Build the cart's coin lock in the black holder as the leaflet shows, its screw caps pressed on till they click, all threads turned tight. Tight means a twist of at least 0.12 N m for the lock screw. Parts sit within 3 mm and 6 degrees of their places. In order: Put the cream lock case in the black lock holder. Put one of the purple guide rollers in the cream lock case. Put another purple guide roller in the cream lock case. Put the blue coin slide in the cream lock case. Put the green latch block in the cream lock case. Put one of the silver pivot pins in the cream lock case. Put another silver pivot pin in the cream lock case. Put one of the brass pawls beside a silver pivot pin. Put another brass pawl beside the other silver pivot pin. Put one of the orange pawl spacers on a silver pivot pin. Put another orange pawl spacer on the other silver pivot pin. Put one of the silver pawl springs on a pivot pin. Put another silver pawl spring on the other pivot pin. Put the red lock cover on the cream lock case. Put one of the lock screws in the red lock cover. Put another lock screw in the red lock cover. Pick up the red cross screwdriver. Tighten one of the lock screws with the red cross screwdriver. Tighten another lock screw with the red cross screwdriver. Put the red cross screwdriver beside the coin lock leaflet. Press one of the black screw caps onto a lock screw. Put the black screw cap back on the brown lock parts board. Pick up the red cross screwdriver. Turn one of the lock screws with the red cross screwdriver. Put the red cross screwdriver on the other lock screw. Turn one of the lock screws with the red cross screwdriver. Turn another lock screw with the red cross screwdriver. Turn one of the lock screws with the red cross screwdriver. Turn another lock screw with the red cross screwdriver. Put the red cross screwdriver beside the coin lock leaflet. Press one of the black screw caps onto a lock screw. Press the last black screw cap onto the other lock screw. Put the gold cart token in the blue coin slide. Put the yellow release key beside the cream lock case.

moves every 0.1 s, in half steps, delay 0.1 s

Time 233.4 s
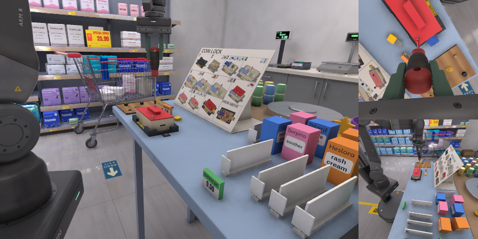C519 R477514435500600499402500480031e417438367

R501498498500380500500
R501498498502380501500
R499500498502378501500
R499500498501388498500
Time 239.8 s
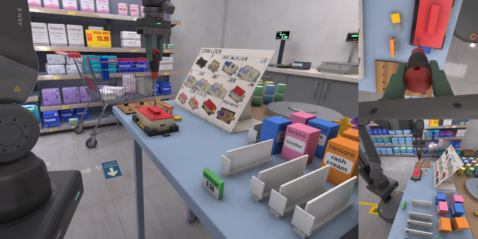C519 R477514435500600500414500449031e418439367

R501508498500622500500
R501508498500622500500
R501508498500622500500
R501508498500622500500
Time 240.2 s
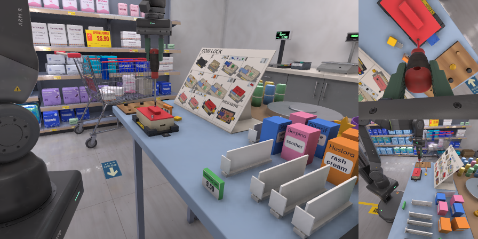C519 R477514435500600500406500534031e418439367

R501508498498620499500
R501508498498620499500
R501508498498622499500
R501508498500622500500
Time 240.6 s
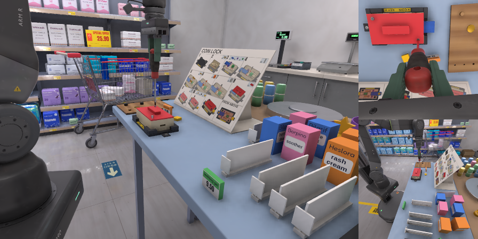C519 R477515436499600500465500594031e418439367

R501508498500622500500
R501508498500622500500
R501508498500622500500
R501508498499622502500
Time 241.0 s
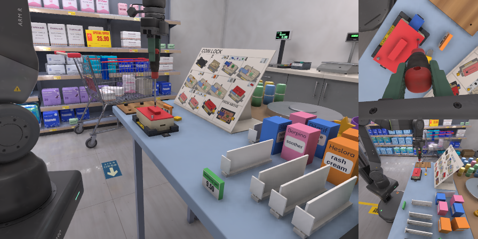C519 R477515436500600501550499587031e417438366

R501508498499622502500
R499508498499622502500
R499508498500622500500
R499508498499614502500
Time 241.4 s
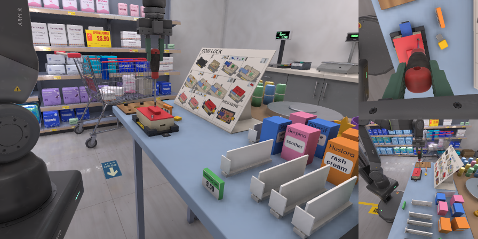C519 R477515436500600501599500516031e417438366

R501508498499574502500
hold
hold
hold
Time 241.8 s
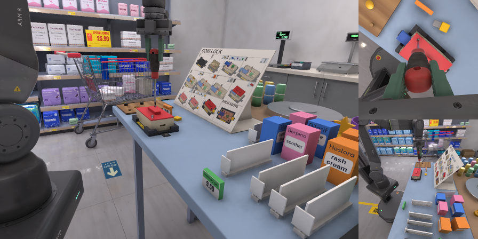C519 R477515436500600501597500474031e417438366

R498496499500498500500
R498486499500488500500
R498486499499448502500
R501494498500406500500
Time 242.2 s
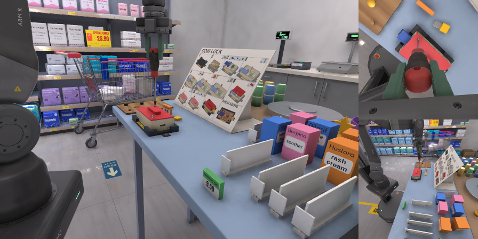C519 R477513436500600501600500490031e417438366

R501500498500384500500
R499500498500380500500
R499500498500378500500
R499500498500378500500
